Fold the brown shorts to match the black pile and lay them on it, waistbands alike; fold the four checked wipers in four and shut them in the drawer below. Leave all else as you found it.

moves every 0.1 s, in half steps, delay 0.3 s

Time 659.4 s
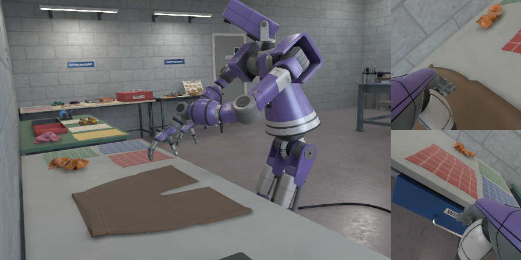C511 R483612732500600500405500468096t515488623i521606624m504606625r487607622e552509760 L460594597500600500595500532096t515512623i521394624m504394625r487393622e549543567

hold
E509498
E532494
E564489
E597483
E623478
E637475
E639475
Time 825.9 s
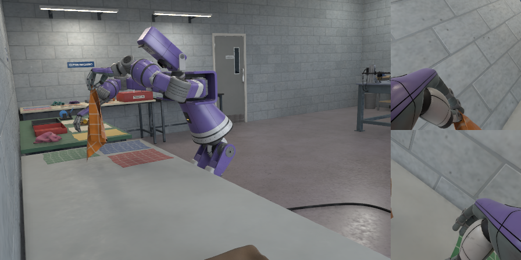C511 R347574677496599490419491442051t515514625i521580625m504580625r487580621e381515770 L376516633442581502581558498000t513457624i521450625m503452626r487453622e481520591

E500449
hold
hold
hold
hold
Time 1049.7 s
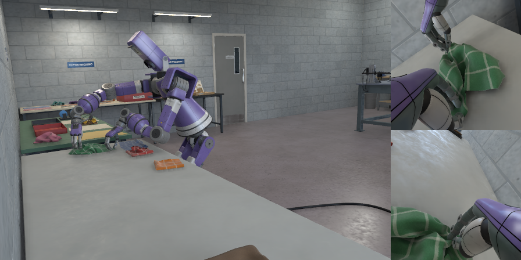C511 R321605716500600500515500401000t513550621i524555625m503558625r488551622e352529796 L366613733499600500580500560015t515466622i521437624m504434624r487433621e444592706

Lt501487496i500505499m500504499r500503500
L498506499498500499500t502481494i500508498m500505499
L498506499t499501502i500501501m500503501r500503500
L498504499t499507504i500499502m500502501r500504500
L498504499t499507503i500499502m500502501r500504500
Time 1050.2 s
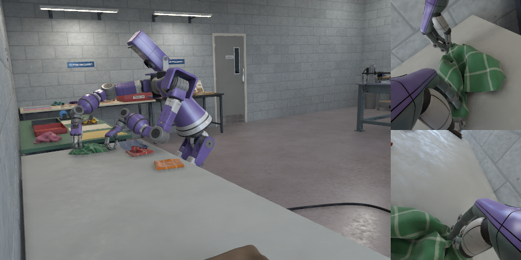C511 R321605716500600500515500401000t513550621i524555625m503558625r488551622e352529796 L366613733499600500580501560007t516461622i521440624m504436624r487438621e444592706

L498506499500500500500t500499501i500501501m500503501r500505500
L498506499i500502501m500504501r500505500
L499506497t500497501i500502501m500504501r500505500
Lt500496500i500503500m500505500r500505500
Lt500495500i500504500m500505500r500505500
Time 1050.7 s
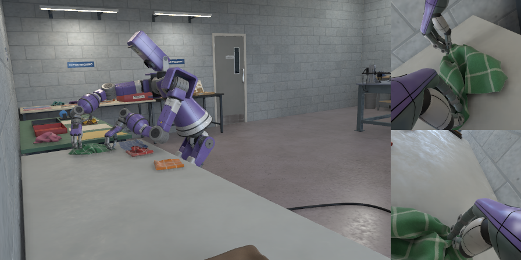C511 R321605716500600500515500401000t513550621i524555625m503558625r488551622e352529796 L365613732499600499580501560003t515461624i521445625m504442625r487444621e443592706

L500508500t500494500i500504500m500506500r500505500
Lt500494499i500505499m500506499
L500508500t500493499m500504499
Lt502480493i499511496m500506497
Lt504468486i498518492m501510495
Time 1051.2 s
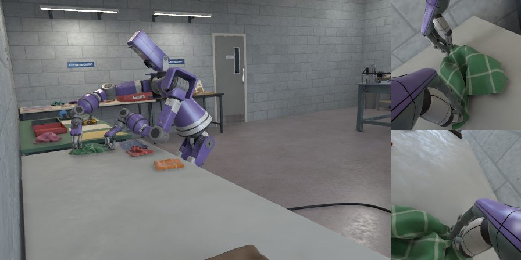C511 R321605716500600500515500401000t513550621i524555625m503558625r488551622e352529796 L365613732499600499580502560000t515459626i521448626m504448626r487452622e443592706

Lt506460479i498523489m501512493
Lt506463481m501509495
Lt506465481
hold
L500500500500500500500
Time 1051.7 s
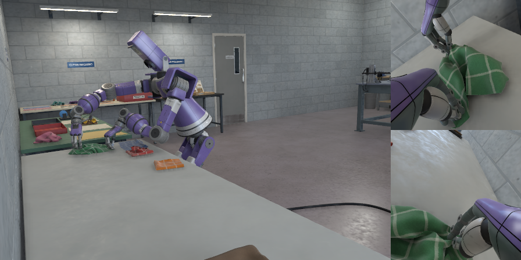C511 R321605716500600500515500401000t513550621i524555625m503558625r488551622e352529796 L365613732499600499580501560000t515453624i522449626m507453624r487453622e443592706

L500496500
L498492499501500498500
L496484498t504471485i497519491m499506496r500498500
L496478495t502485493i498511495m499501498
L492480493t500504499i499499499m499495501r500493500
L489486492t500509501i499496500m498494502r500497500
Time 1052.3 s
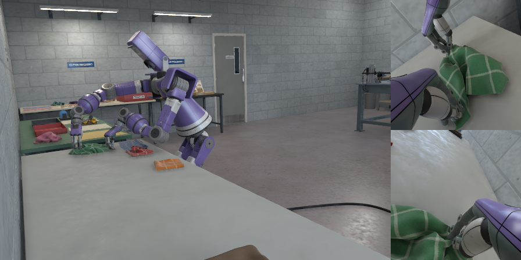C511 R321605716500600500515500401000t513550621i524555625m503558625r488551622e352529796 L365612732499600500580501560000t515453624i522449626m506453624r487453622e442591706

L485494490t500508500i499498499m500493501r500495500
L485498490i500498500m499496502
L489502492t500506500i500496500m500494500r500493500
L494504494t500510500i500491500m499489500r500491500
L496504498t500514500i500487500m500485500r500487500
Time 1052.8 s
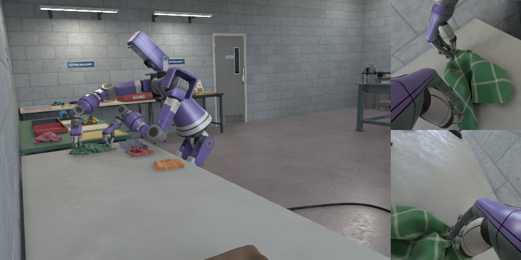C511 R321605716500600500515500401000t513550621i524555625m503558625r488551622e352529796 L362608730499600500580501560000t515460624i521445625m505447625r487446621e439590705

Lt500516500i500484500m500484500r500484500
L500500500t500517500i500483500m500483500r500483500
Lt500514500i500486500m500486500r500487500
Lt500509500r500491500
hold
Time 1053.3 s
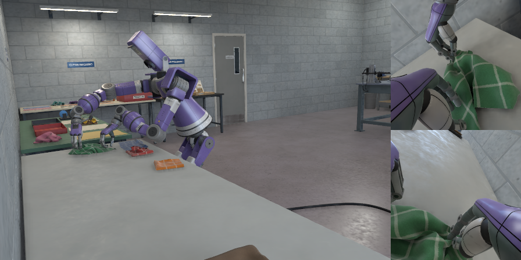C511 R321605716500600500515500401000t513550621i524555625m503558625r488551622e352529796 L360609729499600500580501560035t515478624i521428626m504428625r487428621e439589705

hold
L500504500t500499500i500501500m500501500r501500500
L498508499499500502500i500502500m500502500r500502500
L499510497t500494500m500501500
L499510497t500498500m500502500r500502500
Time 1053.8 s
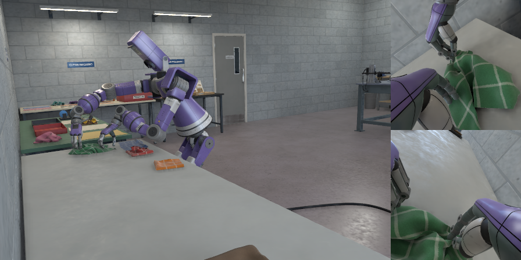C511 R321605716500600500515500401000t513550621i524555625m503558625r488551622e352529796 L360609729499600500580501560057t515490624i521417626m504417625r487416622e439590705

L498508499497500501500t500497500i500502500r500506500
L498508499t500501500i500501500r500501500
hold
L500502500
hold
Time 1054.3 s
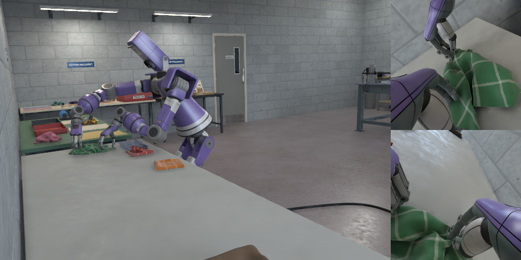C511 R321605716500600500515500401000t513550621i524555625m503558625r488551622e352529796 L360611728498600498580502560051t515485624i521419626m504419625r487421622e440590705

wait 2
L500502500
L500504500
L500506500
L500508500
L500508500
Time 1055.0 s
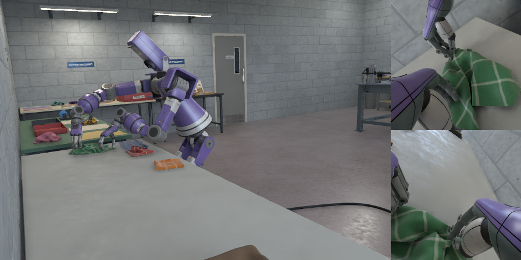C511 R321605716500600500515500401000t513550621i524555625m503558625r488551622e352529796 L360612728498600498580502560052t515486624i521420626m504420625r487419622e441590705

L501508498
L501510498
hold
hold
hold
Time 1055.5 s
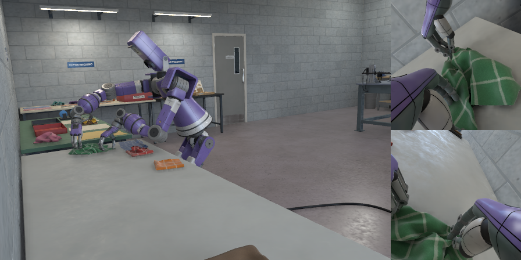C511 R321605716500600500515500401000t513550621i524555625m503558625r488551622e352529796 L360613728498600498580503560052t515487624i521420626m504420625r487419622e441590705

hold
L500508500
Lt500496500i500502500m500501500r500504500
L499508497t501487499i500507499m500503500r500506500
L499506497t502476496i500514498m500507499
L499506497t503466491i499520496m500511498r500504500
L498506499500502500500t503472491i499519496m500512498r500506500
L498506499t501487496m500509499r500508500
L497506496500500500500t500500502i500506500r500509500
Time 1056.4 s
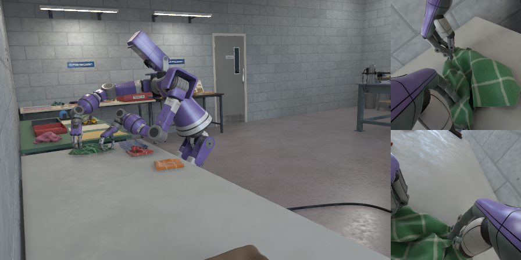C511 R321606716500600500515500401000t513550621i524555625m503558625r488551622e352529796 L360613728498600498580503560027t516469622i521429624m504426624r487425622e441590705

L497506496t499505503i500503501m500502501r500507500
Lt499506503m500502501r500506500
L499508497t499506502i500500501r500504500
L497508496500500500500t499505502r500503500
Lt499504502i501498501m500500501r500502500
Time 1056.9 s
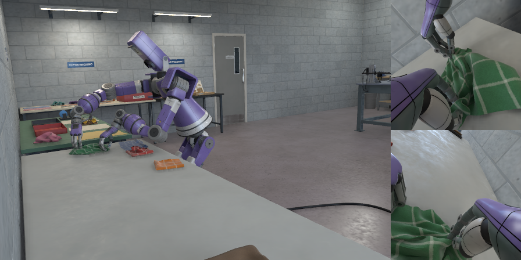C511 R321605716500600500515500401000t514550621i524555625m503558625r488551622e352529796 L359613727497600498580503559005t517458620i520441623m504436624r487437622e441590705

L499508497498500499500t500498500i500500501m500501501r500502500
L497508496t501491497i500503499m500503500r500502500
Lt502482493i500509497m500505499r500502500
L499508497500500500500t502480491i500510496m500506498
L499508497t503478490i499512496m500506498r500501500
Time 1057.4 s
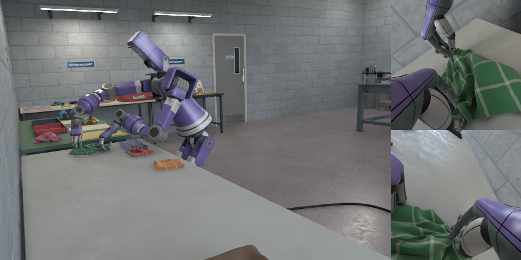C511 R321605716500600500515500401000t514550621i524555625m503558625r488551622e352529796 L358613727496600497580504559006t516462622i521443623m504439624r487441622e441590705

L496508498t503477489i499514495m500506498r500502500
L497508496497500501500t503476488
L497508496t503475488i499516494m501505499r500503500
Lt503475487m501505498
L499508497t503474487i499517493m501506498r500502500
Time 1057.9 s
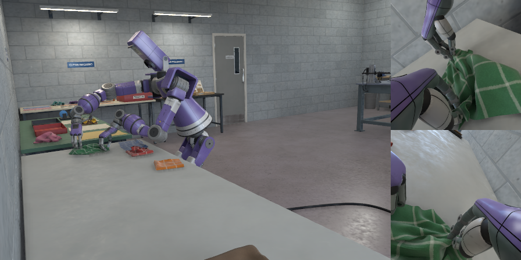C511 R322605716500600500515500401000t514550621i524555625m503558625r488551622e352529796 L357613726496600497580505559000t516458621i521444624m504445623r487444622e441590705

Li500518493r500502500
hold
Lt505473486m500506497
L502508496m500507497r500501500
Li502519492
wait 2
L501496498500502500500
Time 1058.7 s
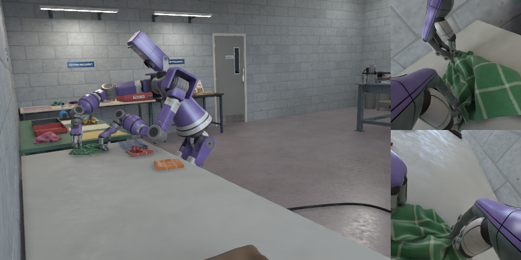C511 R321605716500600500515500401000t514550621i524555625m503558625r488551622e352529796 L357613726495600496580506559000t514458622i518444624m504446624r487448622e441590704

L503490495500504500500
L502480492499506502500t505472486
L503474490497508501500r500501500
L502476488497510501500
L503484486498512504500t505472485i502520492m501508497
L503490481500514504500
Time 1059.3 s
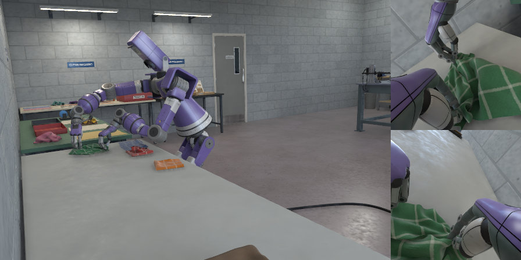C511 R321605716500600500515500401000t514550621i524555625m503558625r488551622e352529796 L357609725494600496583508555000t514457622i518444625m504446624r487449622e441589702

L502494476498514504500t506471485
L499496472498514504500m500508496r500501500
L500498470498514504500t506470484i503520491
L500498466499516506500i503521491r500501500
L499498461499514506500m501508496
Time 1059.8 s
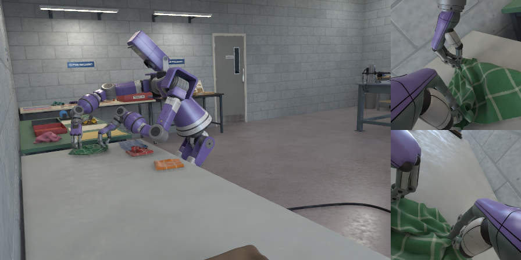C511 R321605716500600500515500401000t514550621i524555625m503558625r488551622e352529796 L358606719490599495589511544000t513458623i516444625m504447625r487449622e445588695

L500498459498514504500m501508496r500501500
L498500462498512504500t504471484
L498500470498510504500e517486468
L499500477501508503500
L499500486
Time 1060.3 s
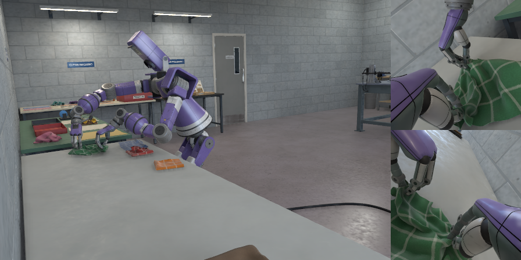C511 R321605716500600500515500401000t514550621i524555625m503558625r488551622e352529796 L357606709485599495593516532000t516457623i522445625m504448624r487451622e451586686

L500500496500500500500
hold
L500500500
hold
Rt504511494i497490495m501496497r499505501
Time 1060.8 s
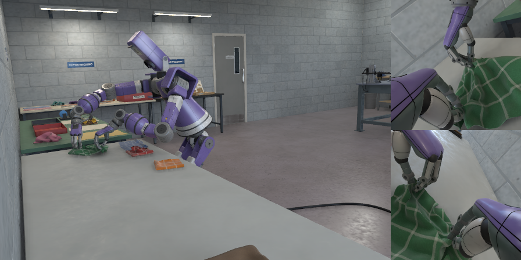C511 R321605716500600500515500401000t514550621i524555625m503558625r488551622e352529796 L357606705484599495594517529000t516457623i522445625m504448624r487451622e453584682

Rt502489501i497505499m501507499r499515501
Rt502473504i498516500m501514500r500518500
Rt503470505i499518501m501514501r501512499
Ri499513501m500509501r500508499
Rt500493500i499504500m500503500
Rr500503500
Rm500499500
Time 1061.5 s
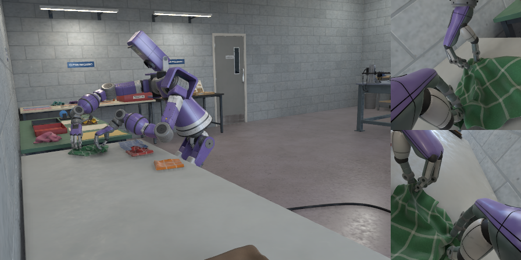C511 R321605716500600500515500401033t515524625i522571625m504572625r488569622e352529796 L357606705484599495594517529000t516457623i522445625m504448624r487451622e453584682

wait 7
R500498500m500501500r500501500
R499488502498502499500 L500498500
R499474506494504499500t500498500i500502500m500502500r500502500
R496462511488506498500r500501500 L497496501
R494454515483508498500t500497500i500503500m500502500r500502500
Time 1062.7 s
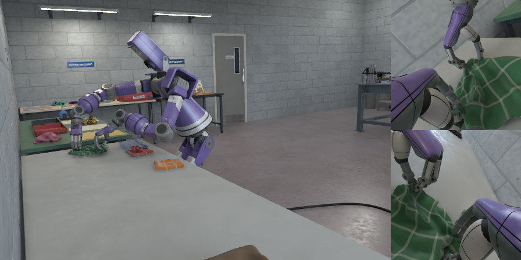C511 R321605716500600500515500401037t515521624i521573625m504573625r488574621e352529797 L357606705484599495594517529000t516457623i522445625m504448624r487451622e453584682

R496460520480512498500 L499498502499502502500
R499466527480516498500t500498500i500502500m500503500r500503500
R506470540482520499500m500502500r500502500 L500498500500504500500
R516476550483522502500t500497500i500502500m500503500r500502500 L500498500500506500500
R526480557481524501500t500498500
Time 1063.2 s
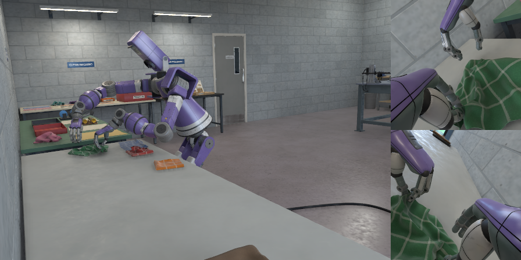C511 R320595720500599486506486401043t515518624i521576625m504575625r488576621e351524812 L357605706483598495594518528000t516457623i522445625m504448624r487451622e453584682

R533482561481524501500t500497500i500502500m500502500r500502500 L500500500500504500500
R538484560481524501500i500502500r500502500 L500500500500506500500
R540490547482524499500m500501500r500502500
R537496536487524500500t500499500m500501500 L500500500500504500500
R530498525491526500500e510462508 L500500500500504500500
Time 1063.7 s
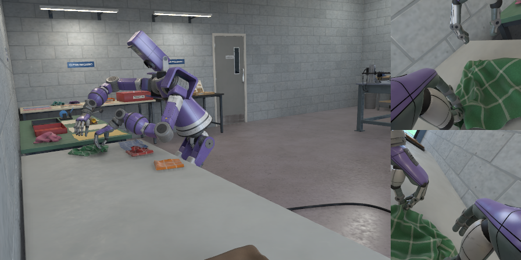C511 R326588734493595469485469406049t515515624i521579625m504579625r488579621e355515834 L356605706483598496596518524000t516457623i522445625m504448624r487451622e453583681

R525502516498528499500e505482503 L501500498500504500500
R525506516504530497500e503492506 L500502500500504500500
R526510514505530498500e500496500 L500500500500504500500
R524510511505530498500e496502491 L500500500500504500500
R525514509505530498500e493512487 L500500500500504500500
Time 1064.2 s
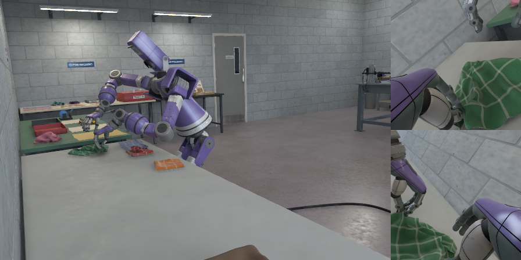C511 R335588742485592464462461416051t515514624i521580625m504580625r488580621e358508839 L357605706483598496596518520000t516457623i522445625m504448624r487451622e454583680

R521512507505530498500e491516484 L500498500500504500500
R519516508504530497500e489524483 L500502500500504500500
R516514504504528497500e489524478 L498500499500504500500
R515520501510524490500e489522478 L502504501501504498500
R513520498514518483500e491510475 L500496500500504500500
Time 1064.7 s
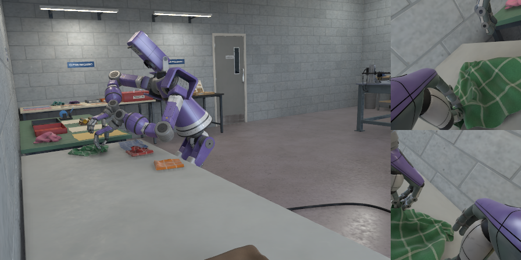C511 R341590745477594473439465429051t515514624i521580625m504580625r488580621e356511835 L357605706483598497597518516000t516457623i522445625m504448624r487451622e454582679

R513526493516516479500e490512467
R512532491515516481500e490520465 L500502500500502500500
R508534489515514481500e491522463 L501500498500502500500
R507534488514514483500e491524466 L501500498500502500500
R506528489512512486500e493518471 L498500499500502500500
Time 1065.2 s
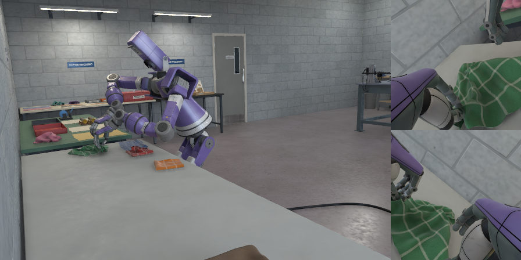C511 R345597745486598488422482440051t515514624i521580625m504580625r488580621e353516828 L357605706483599497598517513000t516457623i522445625m504448624r487451622e454581678

R504520493508508490500e497508473 L498500499500502500500
R502512496503504495500e498500487
Re499500497
hold
hold
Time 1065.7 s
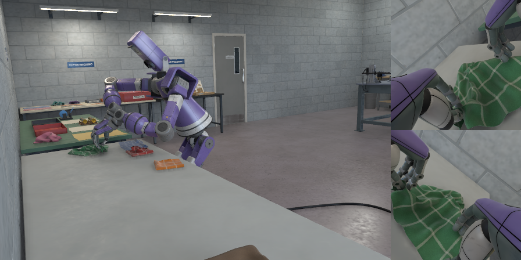C511 R347605743498600499415498447051t515514624i521580625m504580625r488580621e351520820 L356605705483599498598517512000t516457623i522445625m504448624r487451622e454581678

R498504499
R499508497
R500514496
R500518496
R500520496
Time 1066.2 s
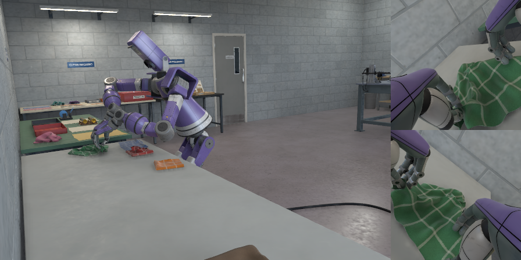C511 R347606743499600499415499448051t515514624i521580625m504580625r488580621e351520820 L357605705483599498598517512000t516457623i522445625m504448624r487451622e454581678

R500518496
R499514497
R501512498
hold
hold
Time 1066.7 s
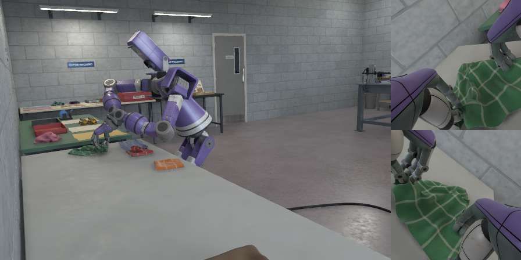C511 R347610742499600499415498448051t515514624i521580625m504580625r488580621e351524818 L357605705483599498598517512000t516457623i522445625m504448624r487451622e454581678

R498500499
hold
hold
hold
R500502500
R500504500
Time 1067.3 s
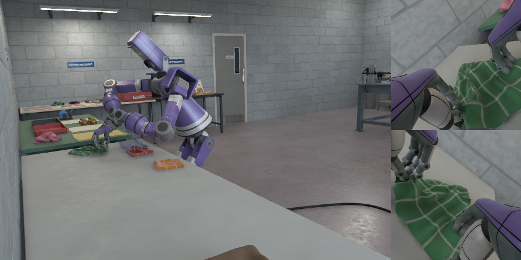C511 R347611742499600499415498448051t515514624i521580625m504580625r488580621e351525818 L357605705483599498598517512000t516457623i522445625m504448624r487451622e454581678

R500506500
R500508500
R500508500
R500508500
R500508500
R502508501
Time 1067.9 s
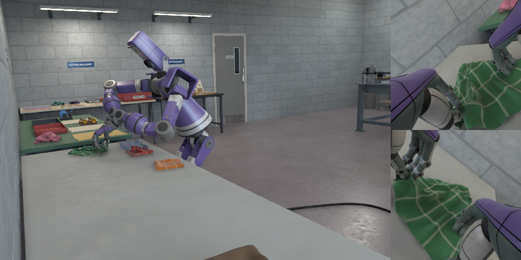C511 R347613742499600499415498448051t515514624i521580625m504580625r488580621e351526818 L357605705483599498598517512000t516457623i522445625m504448624r487451622e454581678

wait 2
Rm500501500
R501508503503500499500t501500501
Rt501504500i500499500m500499500r500496500
Rt501512499i500493500m500496500r500494500 L500500500
Rt502524496i500487499m500493499
Rt503534490i500480496m500489498r500496500
